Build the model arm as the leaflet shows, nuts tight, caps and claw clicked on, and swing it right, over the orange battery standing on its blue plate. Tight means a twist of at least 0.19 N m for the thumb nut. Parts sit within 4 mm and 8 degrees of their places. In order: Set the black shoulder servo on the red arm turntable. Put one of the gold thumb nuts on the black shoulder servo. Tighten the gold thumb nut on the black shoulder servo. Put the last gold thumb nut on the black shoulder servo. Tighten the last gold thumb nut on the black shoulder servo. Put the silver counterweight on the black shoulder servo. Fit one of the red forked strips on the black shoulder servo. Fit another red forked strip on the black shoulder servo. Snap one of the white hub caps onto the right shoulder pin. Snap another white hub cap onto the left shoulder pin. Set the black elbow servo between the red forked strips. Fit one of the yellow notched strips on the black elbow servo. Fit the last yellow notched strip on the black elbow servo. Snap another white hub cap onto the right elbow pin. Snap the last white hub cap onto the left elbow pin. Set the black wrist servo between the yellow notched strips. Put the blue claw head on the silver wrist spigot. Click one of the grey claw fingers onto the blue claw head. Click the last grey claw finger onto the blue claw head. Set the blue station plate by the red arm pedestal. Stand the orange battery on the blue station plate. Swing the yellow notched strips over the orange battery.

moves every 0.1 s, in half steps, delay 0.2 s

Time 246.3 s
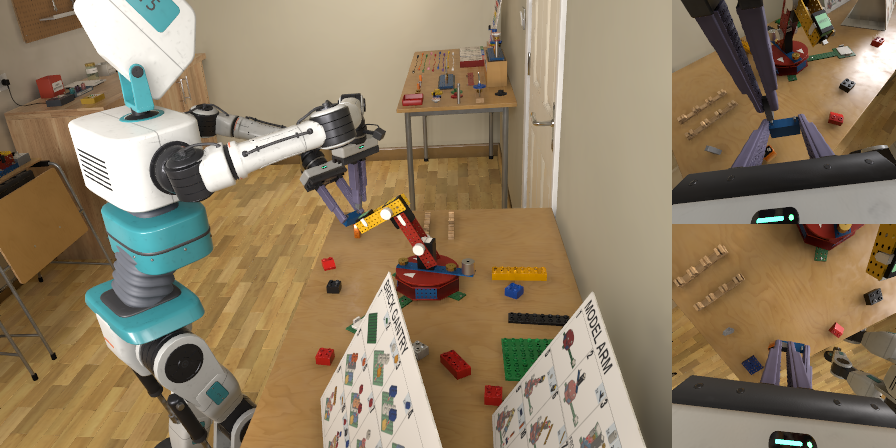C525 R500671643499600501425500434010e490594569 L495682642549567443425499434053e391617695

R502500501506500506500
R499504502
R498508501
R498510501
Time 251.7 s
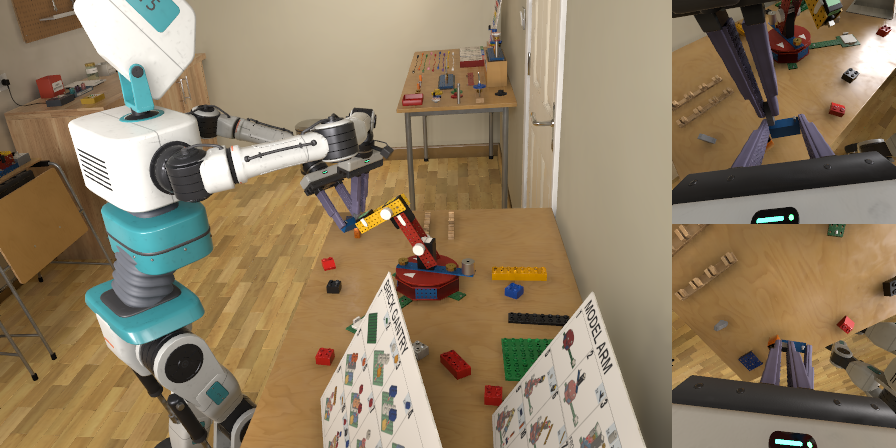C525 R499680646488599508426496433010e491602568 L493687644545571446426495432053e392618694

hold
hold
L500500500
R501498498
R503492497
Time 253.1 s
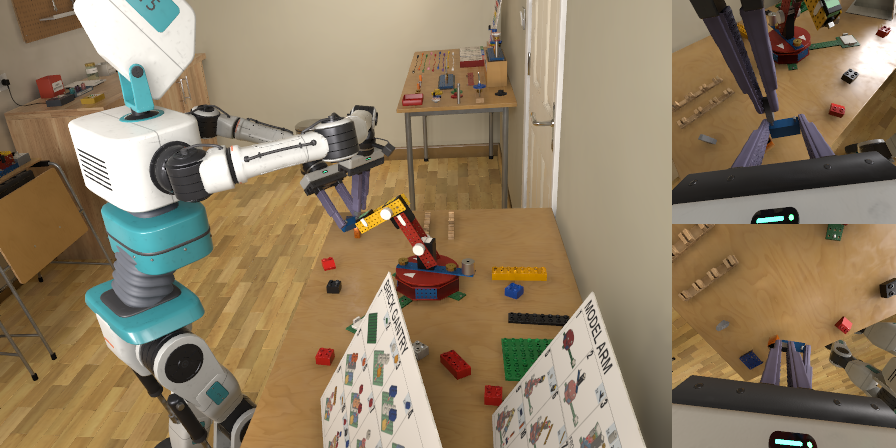C525 R499678645487599510426496432010e492601566 L493687644545571446426496432053e392617694

R501504502503498505500
R497506503
R495510503
R495510503
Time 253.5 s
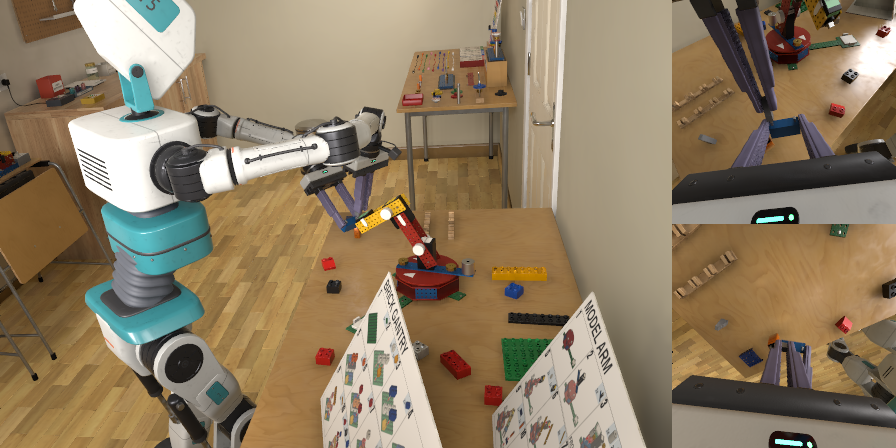C525 R500678645481597512428494431010e492603566 L493687644545571446426496432053e392617694

R495512503
R495514503
R493516504
R494510505
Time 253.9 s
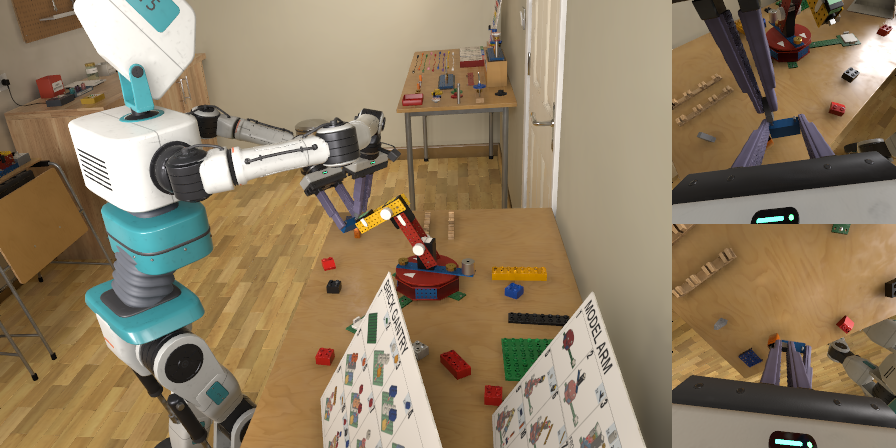C525 R499680646481597512428494431010e492604566 L493687644545571446427496432053e392618694

R497508503
R495510503
R495514503
R494514505
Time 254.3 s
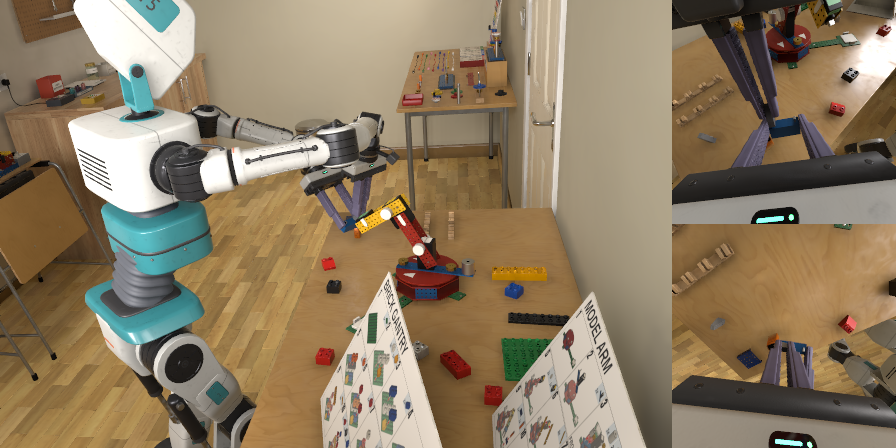C525 R498682647481598512428494431010e492605567 L493688645545571446427496432053e392617694

R494516505
R493518504
R493520504
R493520504
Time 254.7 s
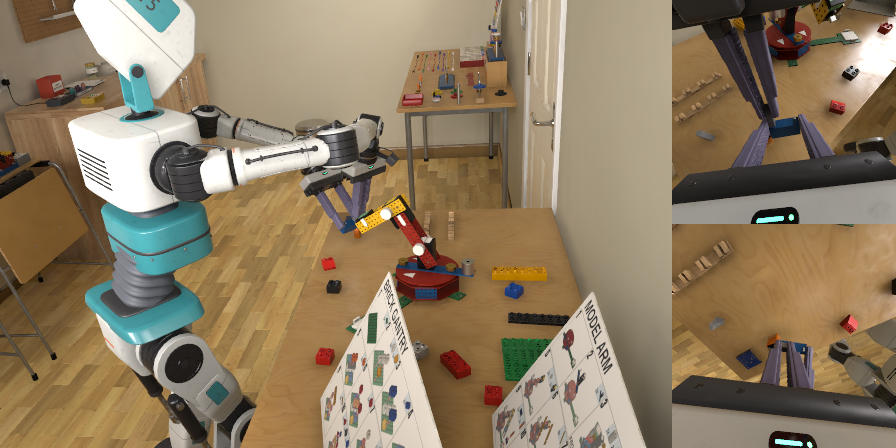C525 R498683647481598512428494431010e492605567 L492689645544572447427495432053e392618694

R492522506
R490524505
hold
R500500500 L500500500500500500500
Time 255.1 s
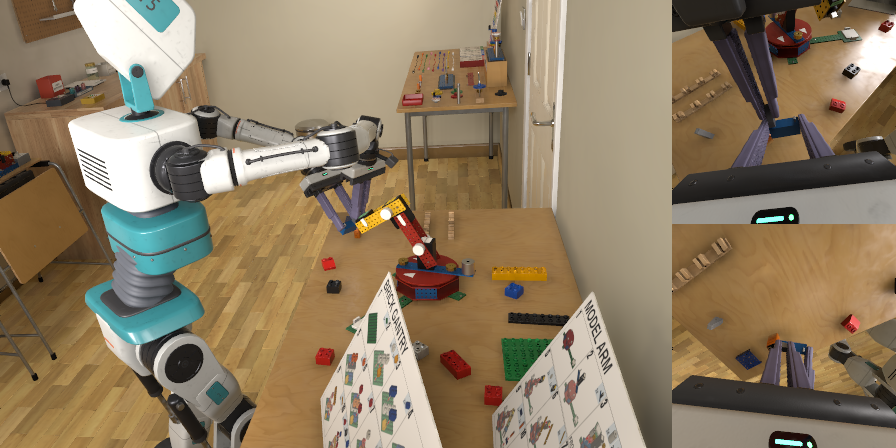C525 R498684648481597512428494431010e492606568 L492690646544573447427495432053e392618694

R501500498
hold
hold
hold
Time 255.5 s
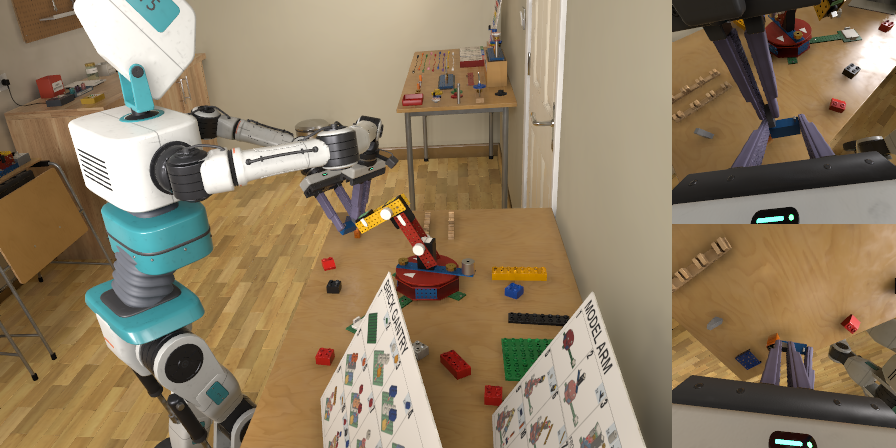C525 R498684648481597512428494431010e492606568 L492690645544573447427495432053e392618694

hold
R501498498
R501496496
R503494497
R503492497
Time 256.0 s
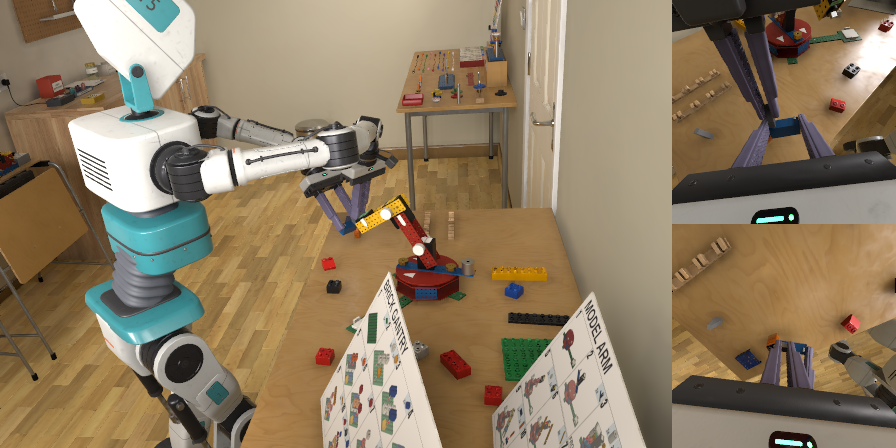C525 R498684647481597512428494431010e492606567 L492690645544573447427495432053e392618694

R503492497
R503490497
hold
hold
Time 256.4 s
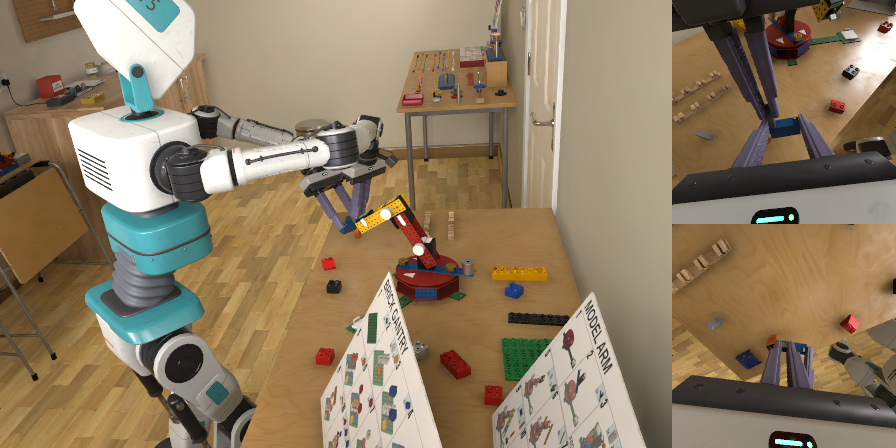C525 R498684647481597512428494431010e492606567 L492689645544572447427495432053e392618694

hold
R500500500
R499504502500500500510
R500504500
R500502500
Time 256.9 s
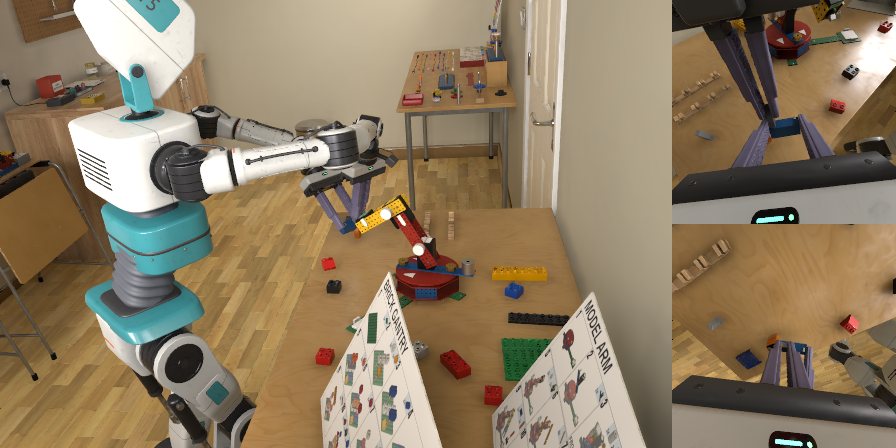C525 R498684647481597512427494431010e492606567 L492689645544572447427495432053e392618694

hold
hold
hold
hold
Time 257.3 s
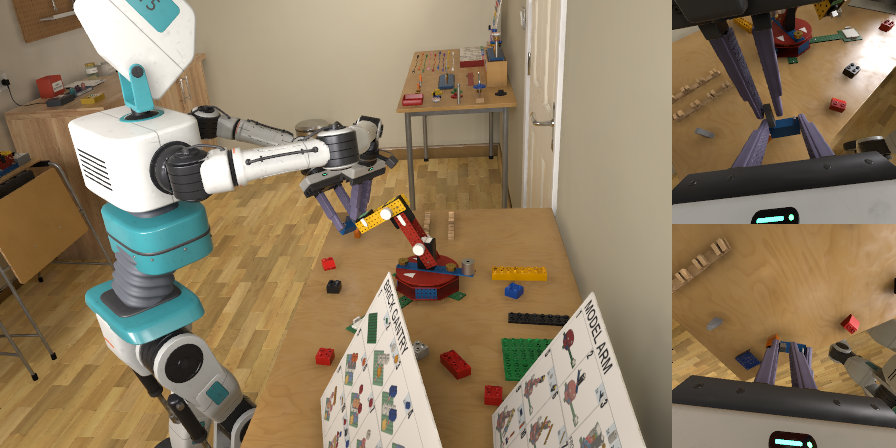C525 R498684647481597512428494431020e492606567 L492690646544573447427495432053e392618694

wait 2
R503480497
R507460496498498499500
R513458498495486494500
R518468503490470486509 L498498501
R527480514486454477500 L484490506
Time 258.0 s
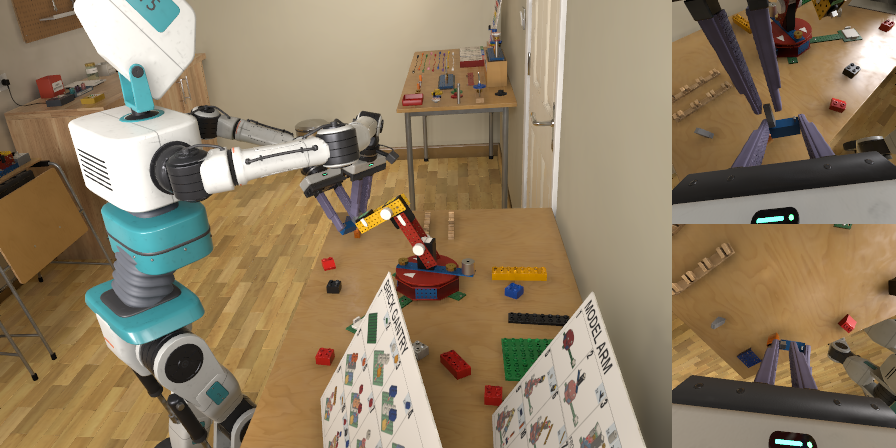C525 R499680647481598511428494431020e492604567 L492690646544573447427495432053e392618694

R536488528485444473500 L467480513499500498500
R539498537486440469500 L448468520497502495500
R542506542490438464500 L434458526497502495500
R544512547495436463500 L420450530497502495500
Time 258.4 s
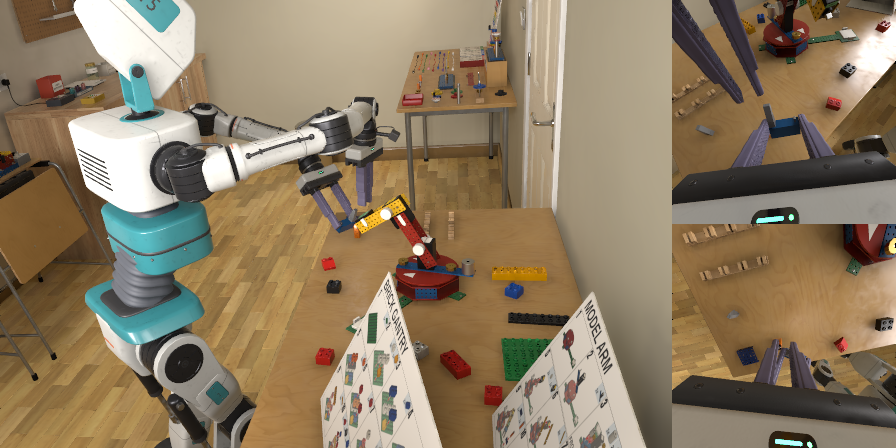C525 R504675650494600498453496412028e488600579 L488688647545572447427495432053e388616698

R545516551501436463500 L410444533495504494500e407462553
R544522553505438464500 L411448532495504496500e405468544
R540526554508440467500 L423454527497502497500
R535530548511446470500 L442462520499502498500
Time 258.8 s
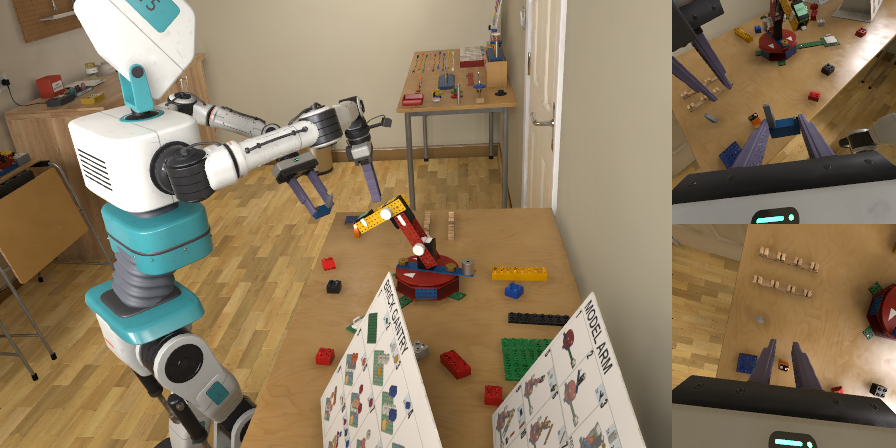C525 R514677660523597497499498400029e483600589 L471677654548569446426498433053e370608710

R528534540512452474500 L458474514499502498500
R519536527512464483500 L479486508498502499500
R512534516509478490500
R506522506
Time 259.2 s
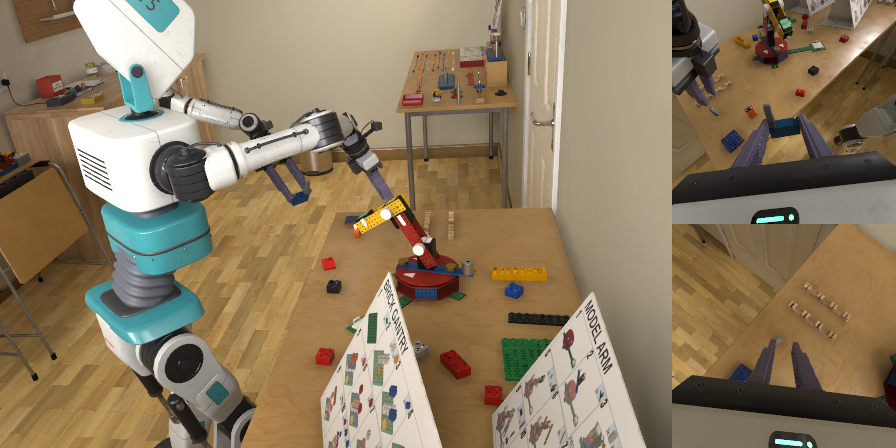C525 R522683670542589517539499408029e484603587 L457669659549567444426499433053e354605716

L500500500
R500498500500500500500
hold
hold
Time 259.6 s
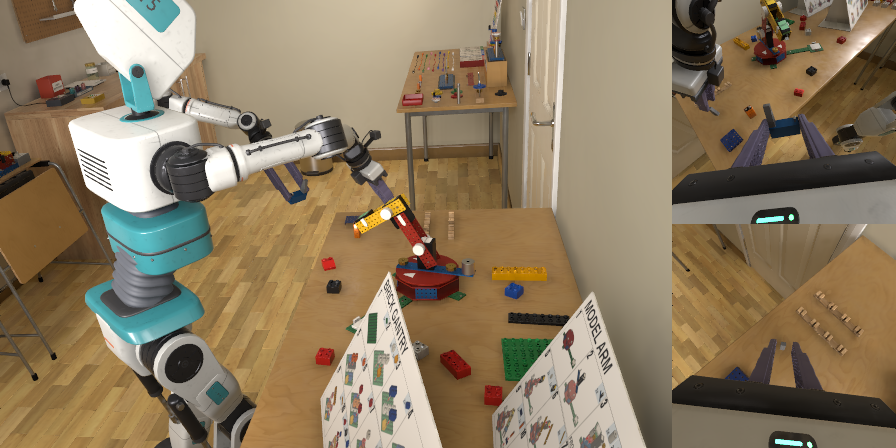C525 R524688672544587524548500412029e485605585 L457668659548567443425498434053e353605716

R504514501
R507526504
R509534505
R509534505501500498500
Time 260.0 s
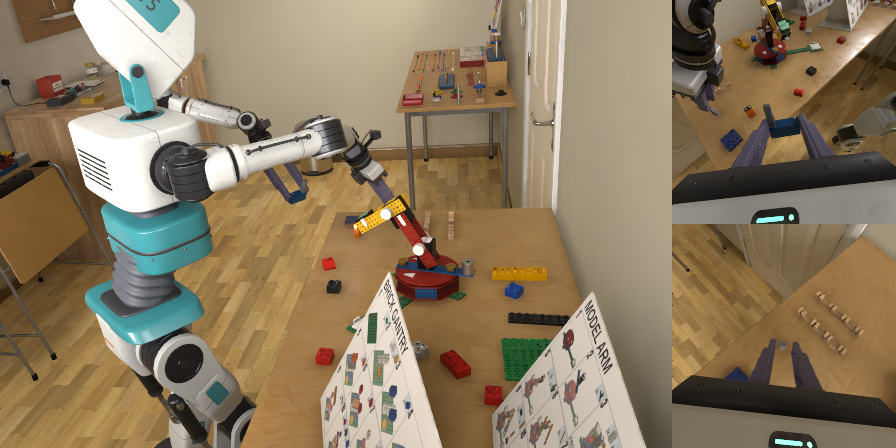C525 R524689672543587524548500412029e485606585 L457668659549567443425498434053e353605716

R507532504
R505526504
R504514501
hold
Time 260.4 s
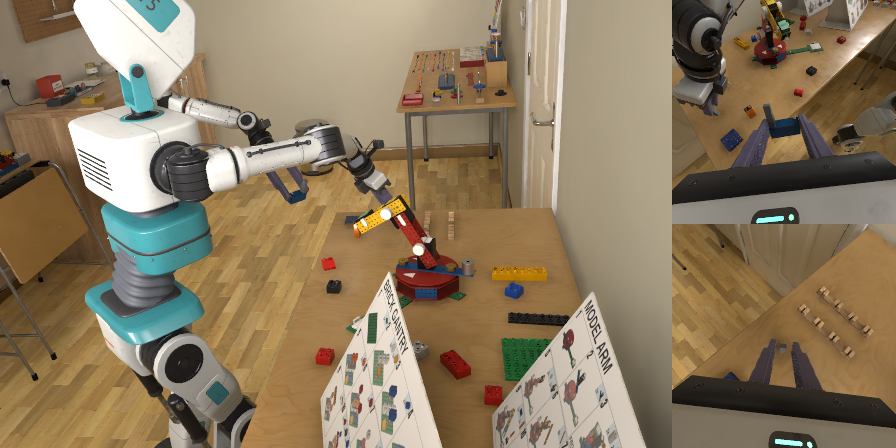C525 R526696673544586524548500412029e483611588 L457668659549567444425498434053e353605716

hold
R500500500500500500494
hold
hold
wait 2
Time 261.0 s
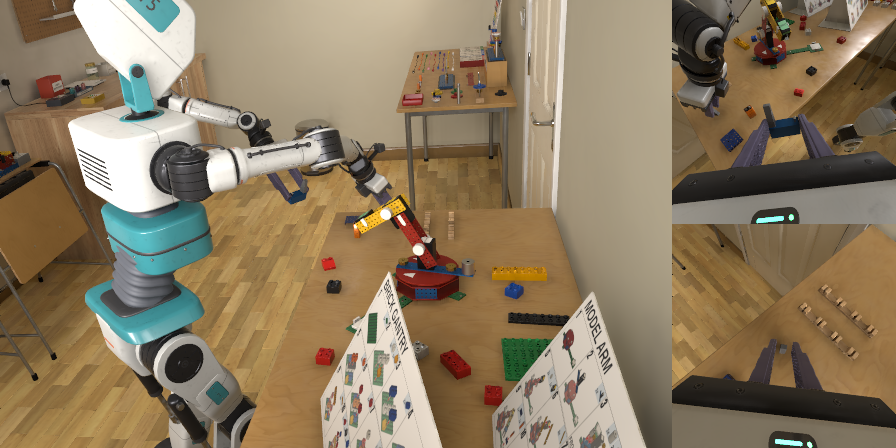C525 R526698674544586524548500412029e483612588 L457668659549567443425498434053e353605716

R500498500500500500494
hold
R500500500500500500494
hold
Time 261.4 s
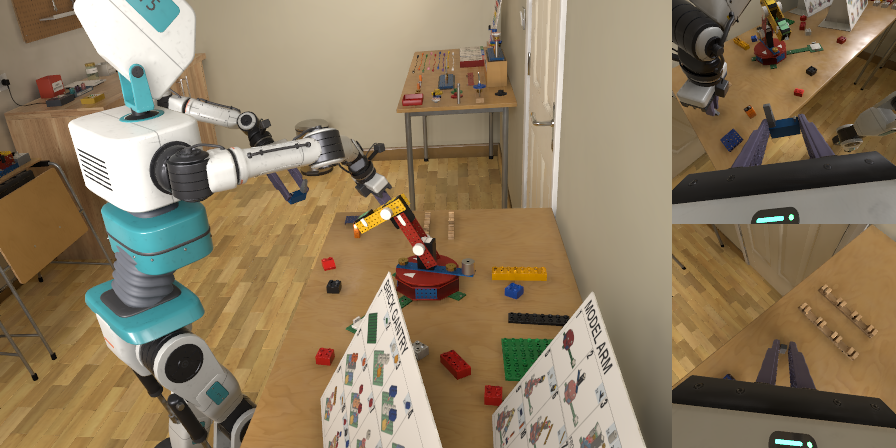C525 R526698674544586524548500412017e483612588 L457668659549567443425498434053e353605716

R500500500500500500496
hold
hold
R500496500500500500497 L502502499
R498478499500496500500 L512506487497500497500
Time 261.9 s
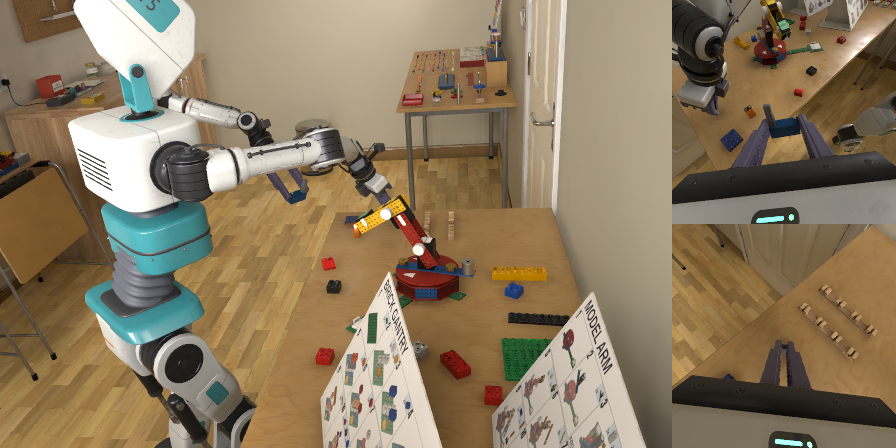C525 R526698674544586524548500412010e483612588 L457668659549567443425498434053e353605716

R494456498500488500500e513464479 L523510472495500494500
R485434487501472498500 L538514457492500491500
R474416475502458499500 L550518446489500488500
R461406463502450499500 L558522432486500485500
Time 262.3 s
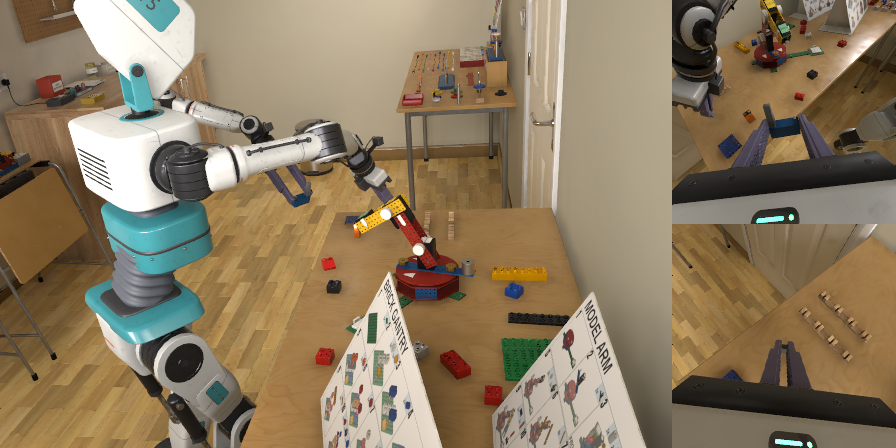C525 R525691673543586527554500416010e484608586 L460670655550564442425498434053e356607715

R449402453502444499500 L564524425484500483500
R440406444502438501500 L561522431484500483500
R434414436502432501500 L552520440488498486500
R427430430504430501500 L541516456490498491500
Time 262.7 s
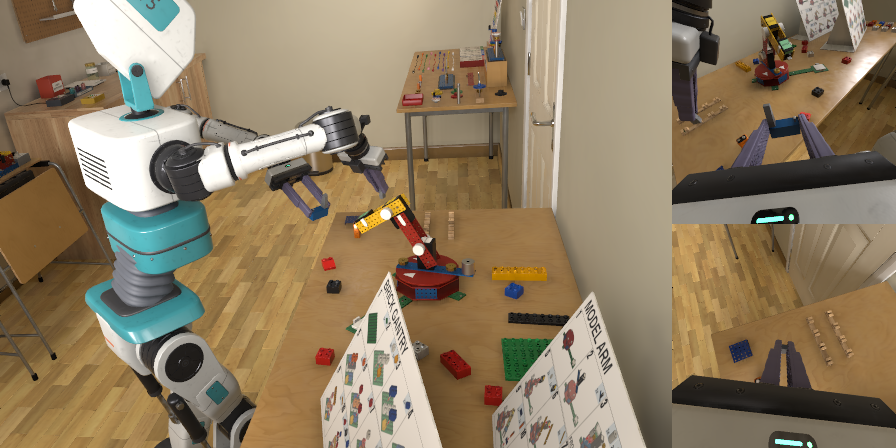C525 R516670664530585544583500444010e492596565 L473675640556551435424499435053e367619711

R424444427504430501500 L531510468494500494500e525530478
R422464426504430501500e490512409 L515506484497500495500e514514490
R422482426503430503500 L504502495
R424502427503430503500
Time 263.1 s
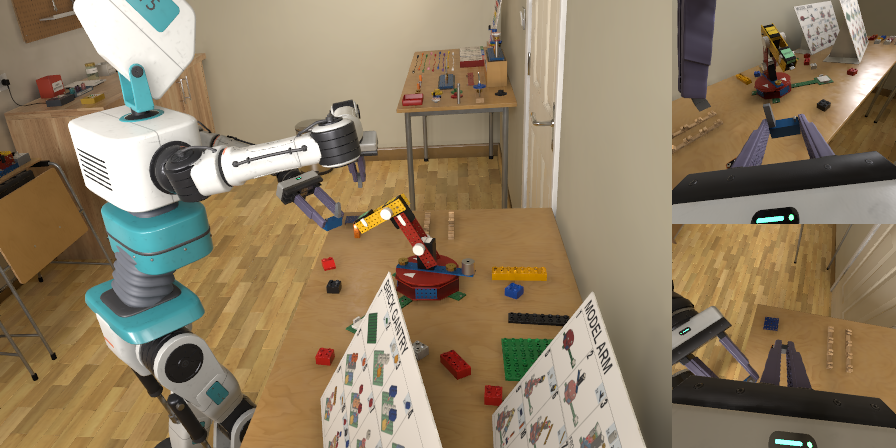C525 R500656649504583555600500493010e492594539 L482678630559543432424500435053e374630704

R427522430503430505500
R439540440503436505500
R449550453501444504500
R467552471499458502500
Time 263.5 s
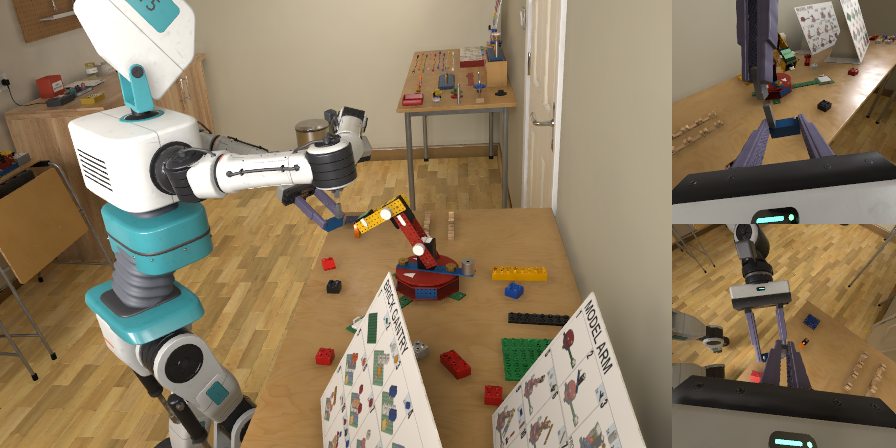C525 R484657633474581552590501543010e490599525 L482678630560543432425500434053e374631704

R483546487499474502500
R491526495499486502500
R496508499
hold
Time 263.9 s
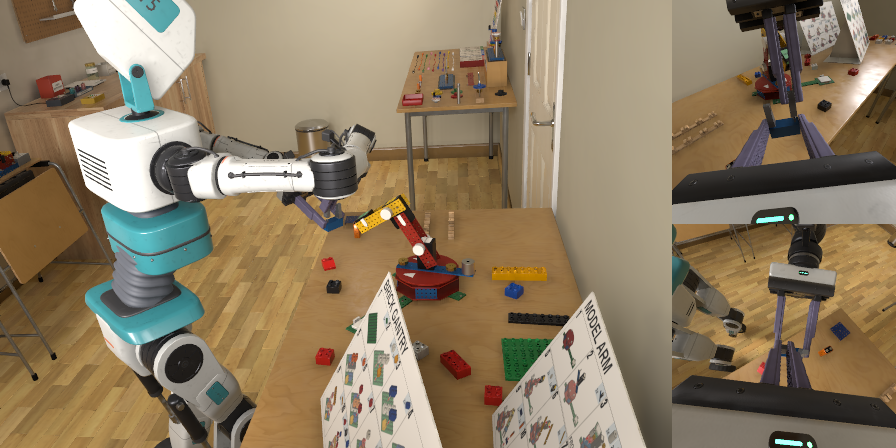C525 R477668628460581543575502566010e490605525 L482678630560543432425500434053e374631704

hold
R502500499500502500500
R504500499501504502500
R504502499
R502506501499502502500
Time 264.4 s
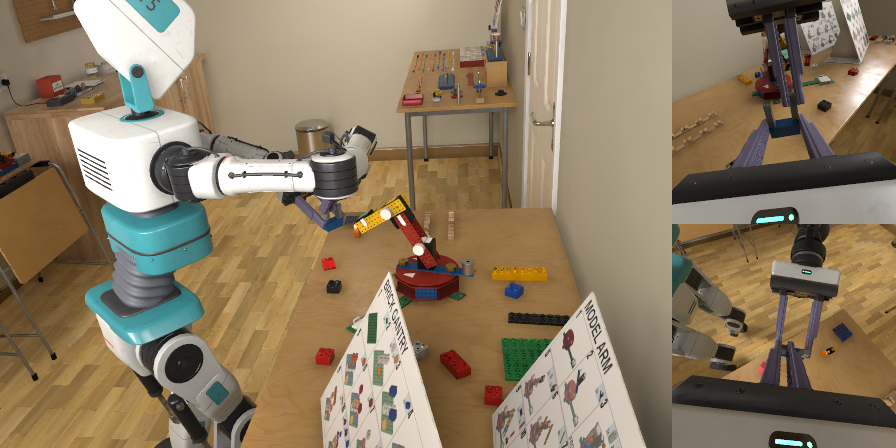C525 R477668628459581543574502567010e490605525 L482678630560543432425500434053e374631704

R499510502
R499512502
R499510502e501498504
R500510500e501496504 L500500500
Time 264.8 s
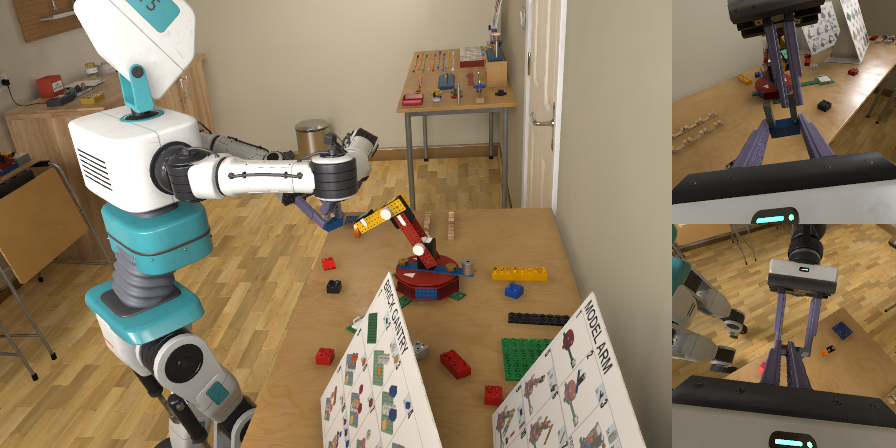C525 R477669628459580544576503565010e490606525 L482678630560543432425500434053e374631704

R500510500
R500512500
R500514500
R498516499
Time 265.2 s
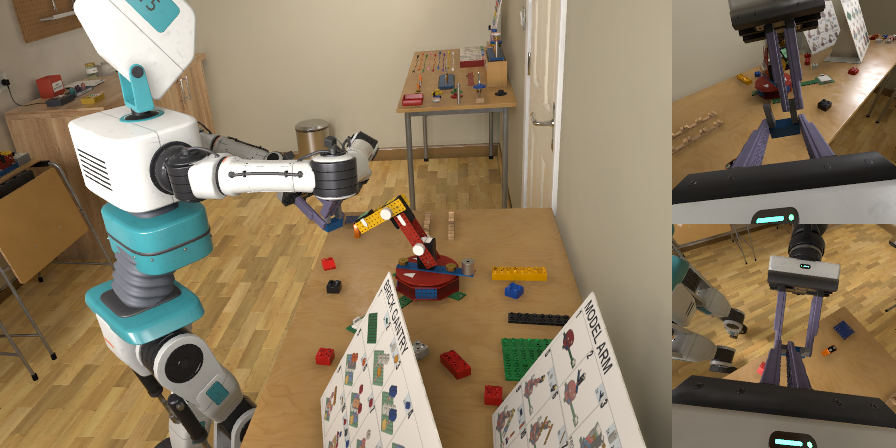C525 R477671628458580544576503565010e490606526 L482679630560543432425500434053e374631704

R498518499
R498520499 L501490498496500499500
R498522499
R498524499 L501486496
